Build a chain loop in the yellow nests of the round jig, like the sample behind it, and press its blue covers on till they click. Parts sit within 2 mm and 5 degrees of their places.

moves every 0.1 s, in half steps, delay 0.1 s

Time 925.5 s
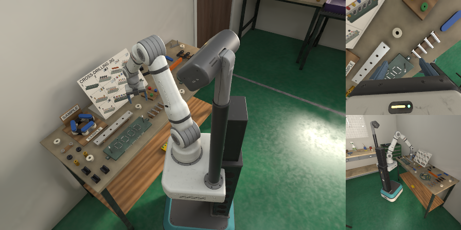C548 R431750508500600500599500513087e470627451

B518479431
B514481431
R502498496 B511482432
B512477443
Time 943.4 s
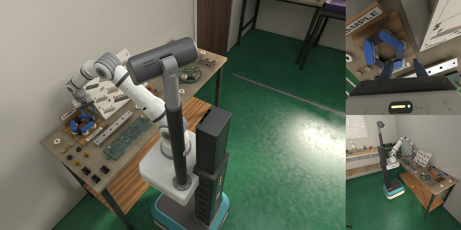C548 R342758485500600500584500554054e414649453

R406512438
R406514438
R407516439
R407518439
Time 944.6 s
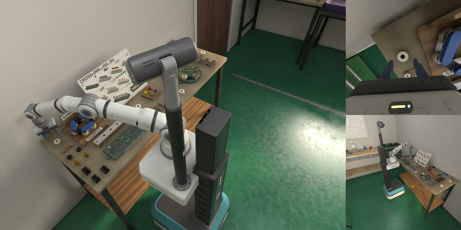C548 R298771456500600500584500554054e387690440

R500506500
hold
R500500500
hold
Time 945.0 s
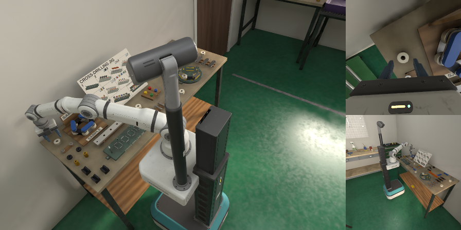C548 R298772456499600500584501554054e387690440

hold
hold
R500518500
R500536500
R499544502
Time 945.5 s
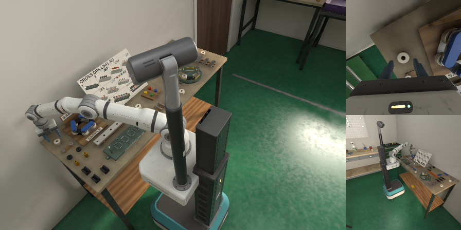C548 R298774456499600500584500554054e386693440

R497538501
R500530500
R500522500
R500510500
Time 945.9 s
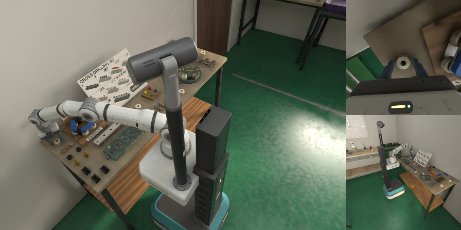C548 R297782456500600500584500554054e385697440

R500502500
hold
R500498500500500500476
hold
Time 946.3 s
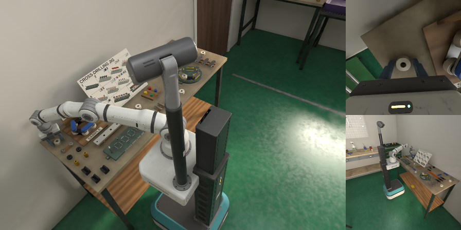C548 R297783456499600500584500554054e385697440

R500500500
hold
hold
hold
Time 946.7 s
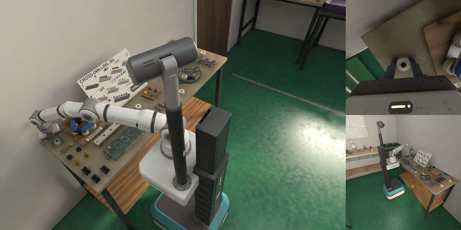C548 R297783456499600500584500554038e385697440

hold
hold
R501468498500500500490
R502434501
R513404506
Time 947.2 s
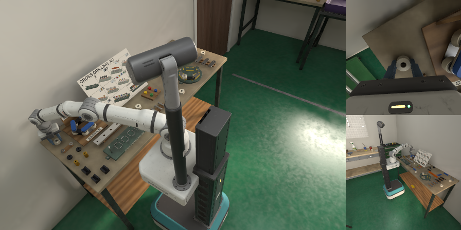C548 R297776456499600500584501554038e386693440

R528402516
R553424533
R580456546
R595482556
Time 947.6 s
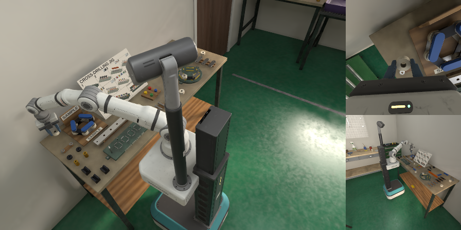C548 R307761462499600500584501554037e394673443

R599494557
R599500557
R600502560
R600500560
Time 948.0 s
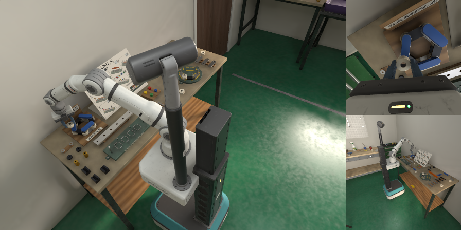C548 R327761475499600500584501554037e405657449

R599500557
R597500557
R599500557
R598500559
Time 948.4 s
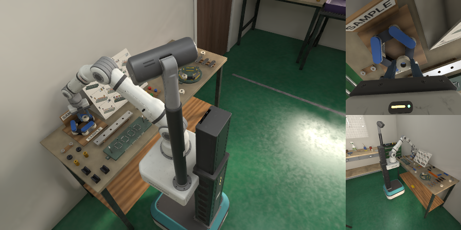C548 R350761488499600500584501554037e416647454

R598500559
R599502557
R599502557
R598500559
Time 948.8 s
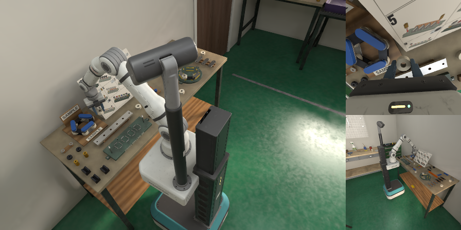C548 R368761499499600500584501554037e427641460

R598500559
R598500559
R599500557
R599500557
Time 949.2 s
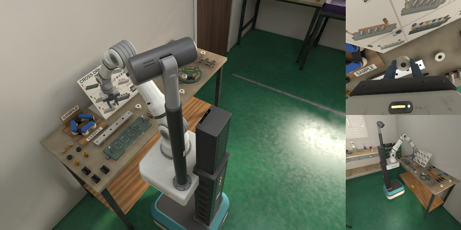C548 R391762513499600500584501554037e437637466

R599502557
R598502559
R598500559
R599500557
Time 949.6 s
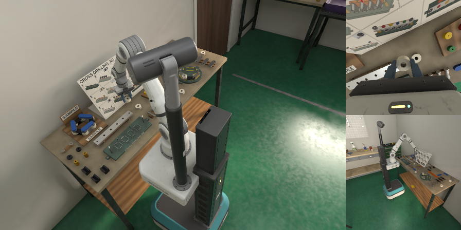C548 R408762523499600500584501554037e447636471

R599500557
R598500559
R598500559
R599502557
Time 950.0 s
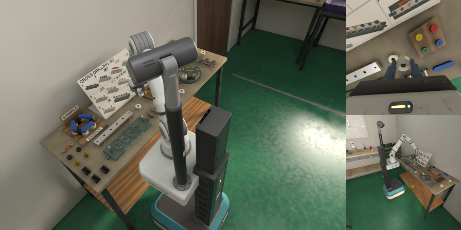C548 R429762536499600500584501554037e457636477

R599502557
R598500559
R598500559501500498500
R599500557
